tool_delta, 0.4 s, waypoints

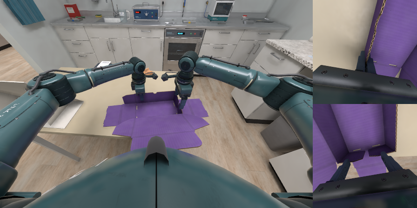R 118 400 384, -1 100 2, -11 -2 99, 88. L -85 451 447, 1 100 1, 11 1 -99, 3. Base. Head 0 49. Camera 1295, 0 75 66, 100 0 0

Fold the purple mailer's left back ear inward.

R500509515503500500501 L498499507500499500497 B500500500 E501500
